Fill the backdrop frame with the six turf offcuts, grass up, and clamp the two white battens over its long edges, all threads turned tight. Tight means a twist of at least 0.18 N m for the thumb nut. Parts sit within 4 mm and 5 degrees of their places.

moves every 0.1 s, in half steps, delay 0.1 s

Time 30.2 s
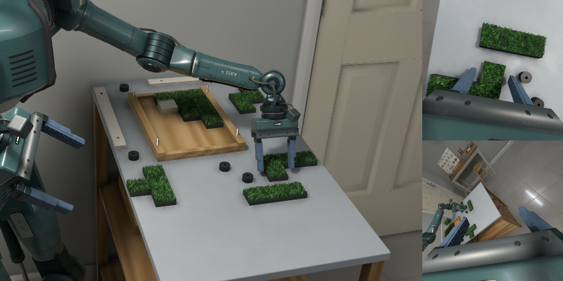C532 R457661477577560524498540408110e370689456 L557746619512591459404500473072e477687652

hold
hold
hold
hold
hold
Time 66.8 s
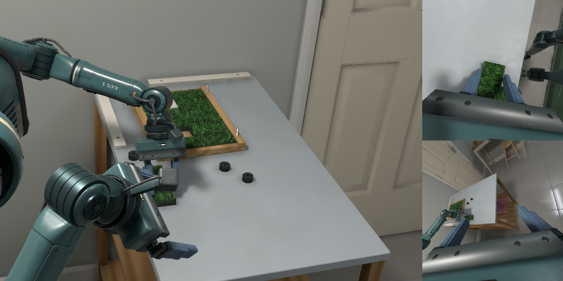C532 R496661456553560560545540420110e432689393 L488746587512591461405500470048e409685627

L500452503500498500500
L500430506500494500500
L500426513500484500500
L498438524500470500500
L496462541499450502500
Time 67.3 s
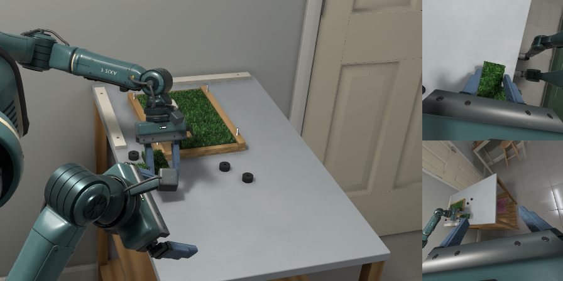C532 R496661456553560560545540420110e432689393 L488733588515591462406500465048e407680630

L496484554499434502500
L494498563500424500500
L494502566500420500500
L494504566502418501500
L494504566502418501500
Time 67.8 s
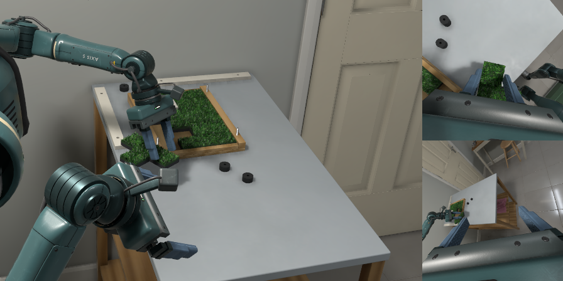C532 R496661456553560560545540420110e432689393 L487728602534591476442500418048e396676636

L494502566500418500500
L493504567500416500500
L494504566502418501500
L494504566502416501500
L494502566500416500500
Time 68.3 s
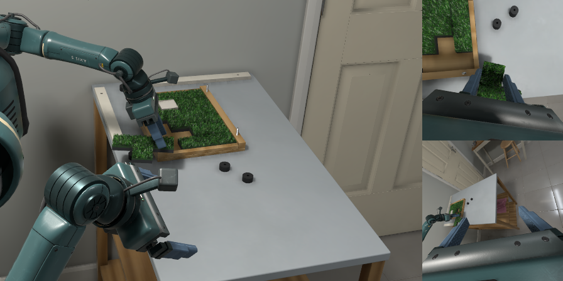C532 R496661456553560560545540420110e432689393 L485729620541591505513500401048e390676637

L494504566500418500500
L494504569500418500500
L496504567502418501500
L496502567502418501500
L494502566500418500500
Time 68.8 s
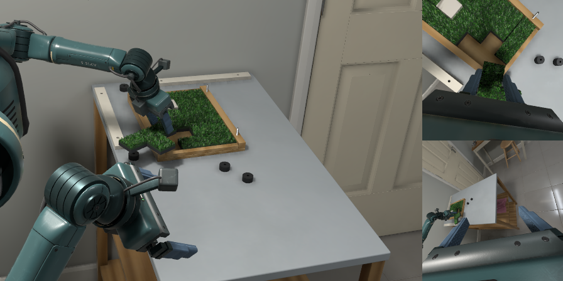C532 R496661456553560560545540420110e432689393 L484730638526591532578500437048e395679634

L494502566500418500500
L496504567500418500500
L497502563502424501500
L495502556502432501500e553490484
L496500541503448500500e542478494
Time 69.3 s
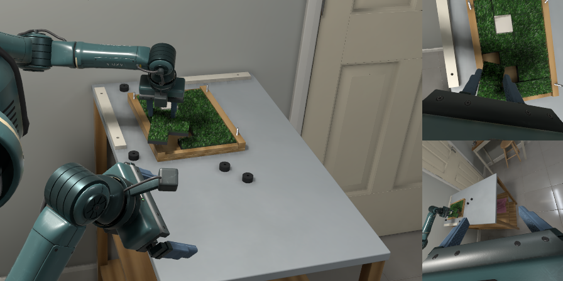C532 R496661456553560560545540420110e432689393 L483731655498591540600500505048e408682629

L498500527501466498500e528480498
L499500517500480500500
hold
hold
hold
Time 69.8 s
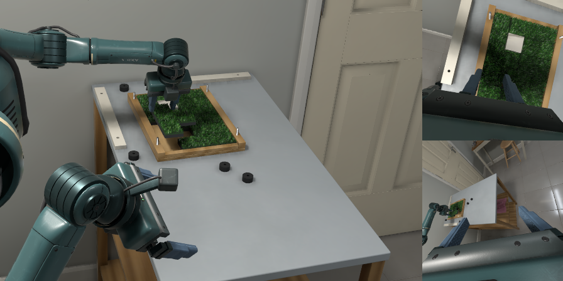C532 R496661456553560560545540420110e432689393 L482731662485591538594500535048e415678628

hold
hold
L500506500
L500514500501500498500
L500524500
L498530499
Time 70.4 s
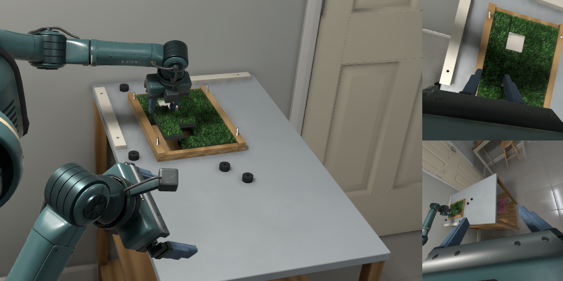C532 R496661456553560560545540420110e432689393 L482733662486591539594500534048e415679627

L498526499501500498500
L500516500
L500508500
hold
hold
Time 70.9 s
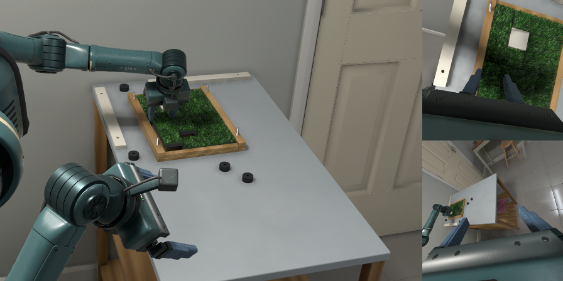C532 R496661456553560560545540420110e432689393 L482738662487591540594499534048e415681626

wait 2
L500500500
L499504502497500500500
L499508502
L500512500
L501516498
L500516500
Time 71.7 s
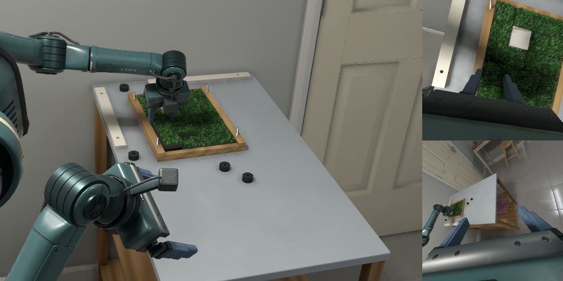C532 R496661456553560560545540420110e432689393 L482740662487591538594499534048e415681626

L500512500
hold
L501502498
hold
L500500500500500500510
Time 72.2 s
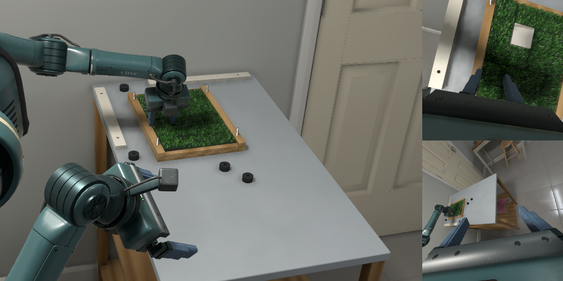C532 R496661456553560560545540420110e432689393 L482742662487591538594499534048e416682625

L500500500500500500508
hold
hold
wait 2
L500484500
L497468500
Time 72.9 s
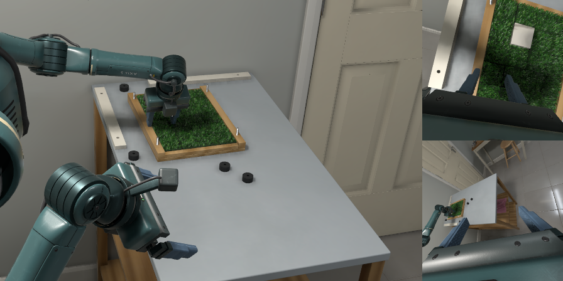C532 R496661456553560560545540420110e432689393 L482742662487591538594499534056e416682625

L490448505
L478442510499502502497
L452454522
L425478533499502502500
L397500544500504500500
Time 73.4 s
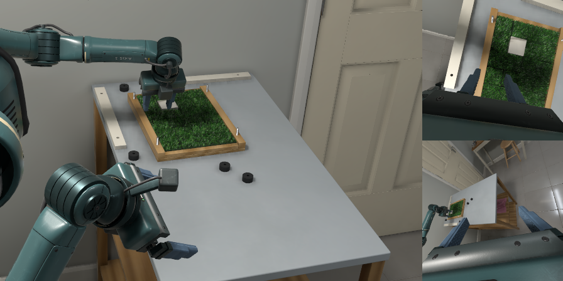C532 R496661456553560560545540420110e432689393 L477730664487591538594500533053e409678631

L386512548500504500500
L389516548499504502500
L405514541
L433510530500502500500
L459508518
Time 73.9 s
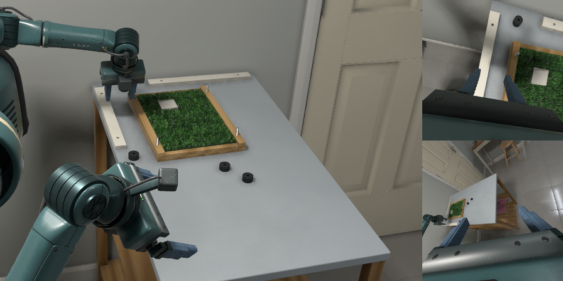C532 R496661456553560560545540420110e432689393 L450733676488592538595500530053e383672638

L481504507
hold
hold
hold
hold
L499512507
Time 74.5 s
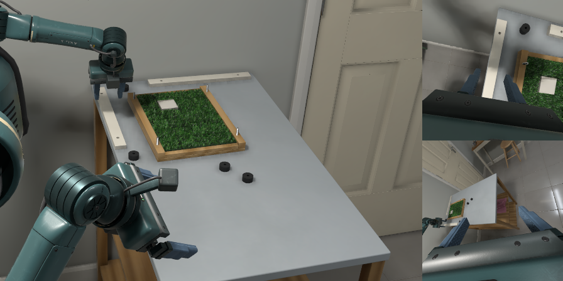C532 R496661456553560560545540420110e432689393 L444734678488591539595500530053e379669639

L498526514
L495544522500498500500
L494554526
L492552525500498500500
L496540517
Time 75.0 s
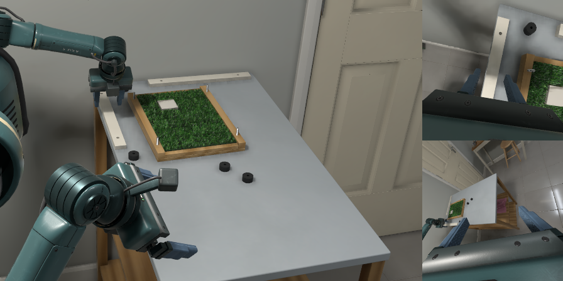C532 R496661456553560560545540420110e432689393 L443743683488592538595500531053e381673638

L497526513
L499516507500500500500
L499508504
hold
hold
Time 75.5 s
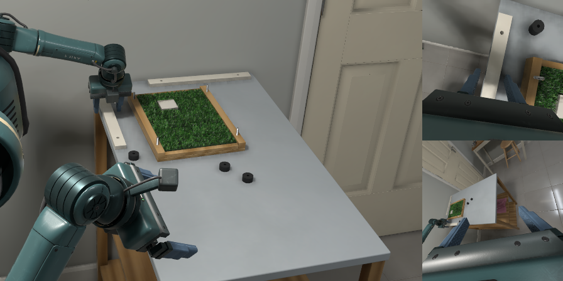C532 R496661456553560560545540420110e432689393 L443749685487592538595500531053e383676637

hold
hold
L500498500500500500466
hold
L500500500
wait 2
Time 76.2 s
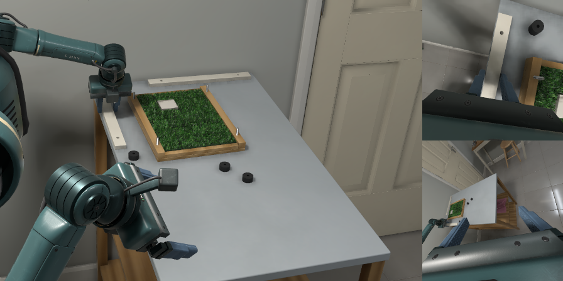C532 R496661456553560560545540420110e432689393 L443748685487592538595500531030e383676637

hold
L500492500
L500476500
L502450501
L503424500
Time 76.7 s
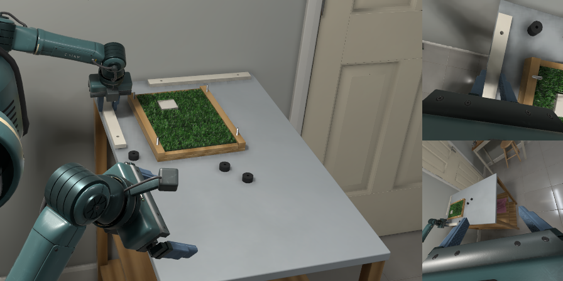C532 R496661456553560560545540420110e432689393 L443747685488592538595500531029e382675637

L515420494
L536434488500498500500
L565462479
L593488471500496500500
L605506466
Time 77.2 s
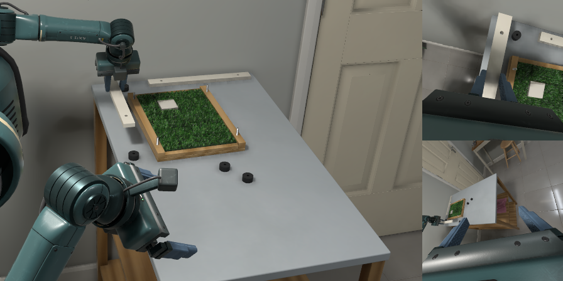C532 R496661456553560560545540420110e432689393 L450730683488592538595500532029e385671639

L601512467500498500500
L580510473500498500500
L555506481
L529504490
L510502498
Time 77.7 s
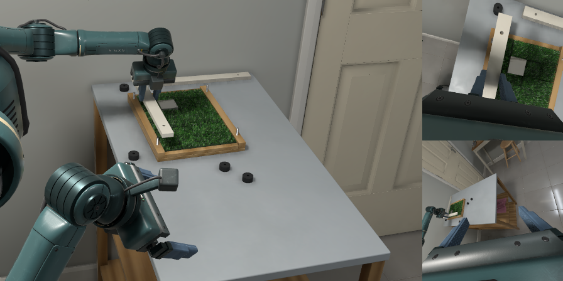C532 R496661456553560560545540420110e432689393 L473731675486592537594500534029e408677632

hold
hold
hold
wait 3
L493500496
L484500494501500498500
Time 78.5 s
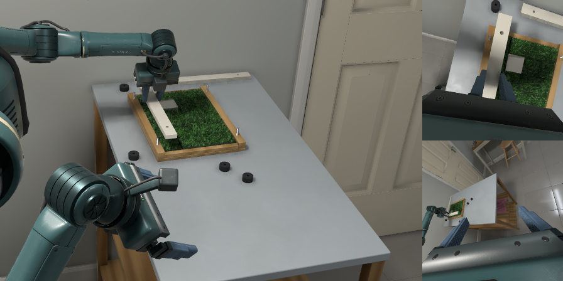C532 R496661456553560560545540420110e432689393 L474732675486592537594500534029e410677631

L477502493
L474506491
L481512492
L488514495
L496514499
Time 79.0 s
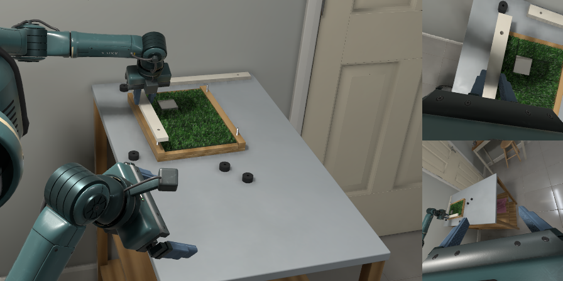C532 R496661456553560560545540420110e432689393 L469734673487592538594499534029e403678633

L500510500
hold
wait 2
L500500500501500498500
hold
L498502499502500501500
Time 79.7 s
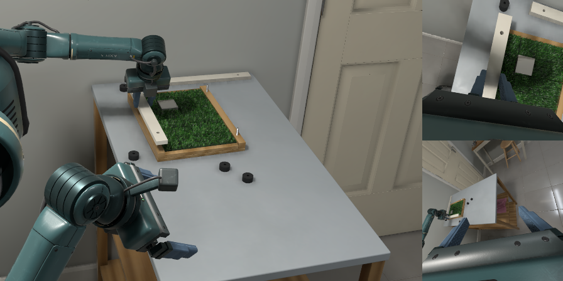C532 R496661456553560560545540420110e432689393 L468735673487592538594499534029e402678633

L498506499502500501500
L500512500
L500516500
L500520500
L498522499
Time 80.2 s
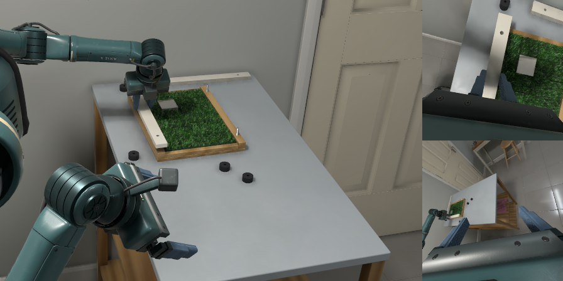C532 R496661456553560560545540420110e432689393 L468737673487591539594499534029e403679632

L500518500
L500512500
L500506500
hold
hold
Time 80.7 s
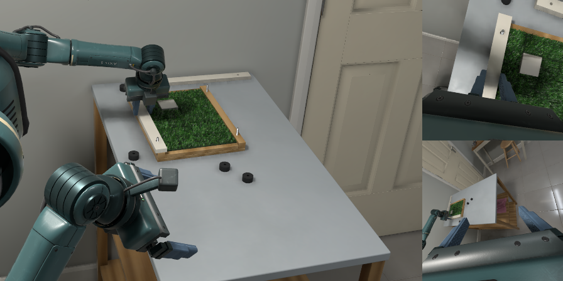C532 R496661456553560560545540420110e432689393 L468741673487591539594499534029e403681632

L500502500502500501515
hold
hold
hold
L500494500
L500482500
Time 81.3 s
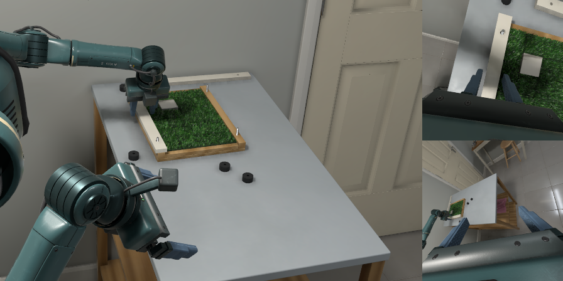C532 R496661456553560560545540420110e432689393 L468742673487591539594499534044e403681631

L500462500
L502442501
L500440503499500502500
L500454500
L500474500
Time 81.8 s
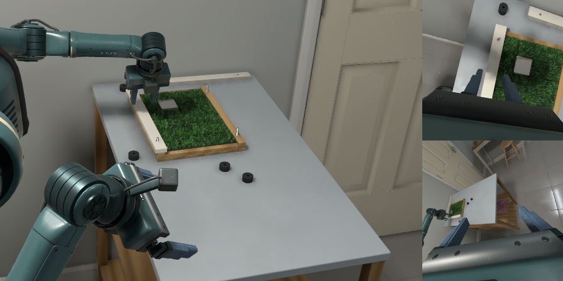C532 R496661456553560560545540420110e432689393 L468731673487591539594499534044e402677634

L500488500
hold
hold
hold
B500501499
B501504496
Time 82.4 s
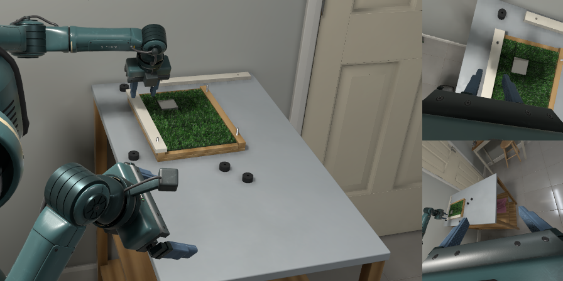C532 R496661456553560560545540420110e432689393 L468728673486591539594500534044e402676634

B502509492
B503514488
B503518484
B504522480
B505525477
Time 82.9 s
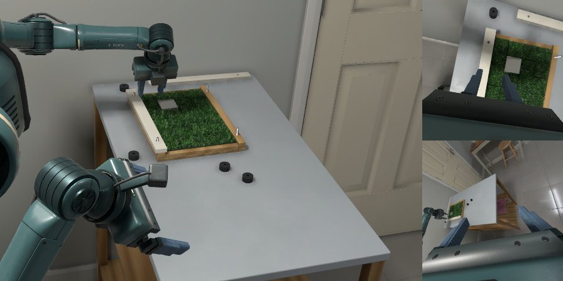C532 R493661458556560558542540418110e428689397 L474728676488591539595500530044e406676639

B507529474
B507532471
B508535469
B508537467
B509538466
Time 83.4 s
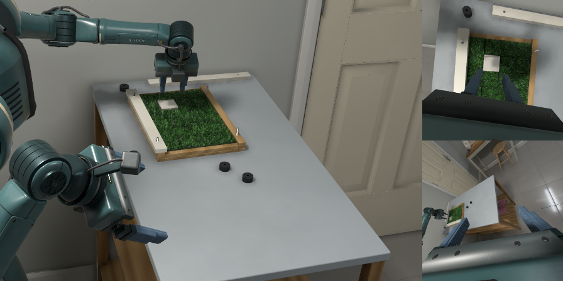C532 R486661464561560552533540415110e415689410 L489727683492591540598500520044e417676653

B508538465
B509538465
B508538466
B508537467
B508536467
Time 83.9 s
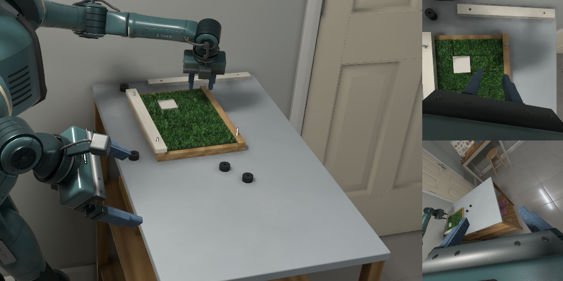C532 R478661473567560544522540411110e401689428 L509728690497591541600500508044e434676668

B508533469
B507531472
B506528475
B505524478
B504521481
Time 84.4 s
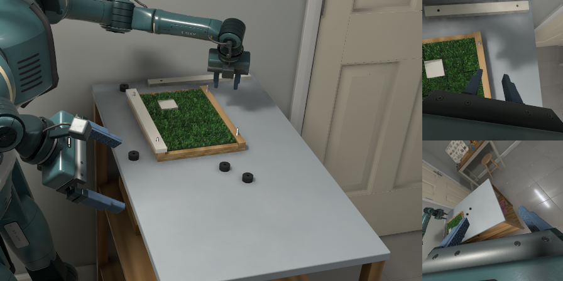C532 R473661481572560536513540409110e391689445 L526728693501591541600500497044e450676680

B503517485
B502512489
B502508493
hold
hold
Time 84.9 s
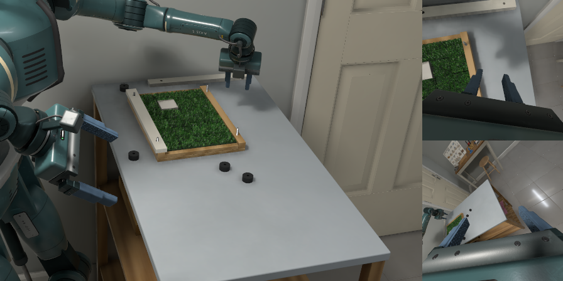C532 R471661484573560533509540409110e387689453 L534728694503591541600500493044e457676685

hold
hold
hold
hold
L490504518503496500506
L479506540504492501500
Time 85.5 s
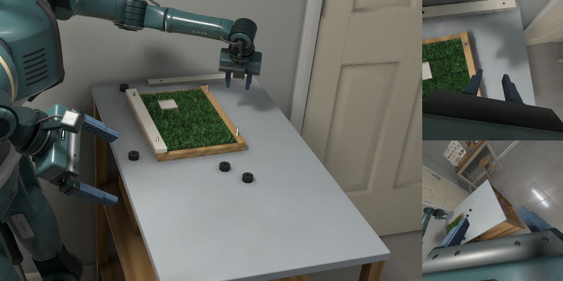C532 R471661484573560533509540409110e387689453 L534728694503591541600500493044e457676685

L463512571507486501500
L451518595508480499500
L444520610511476499500
L443520611513476500500
L443520611513478503500
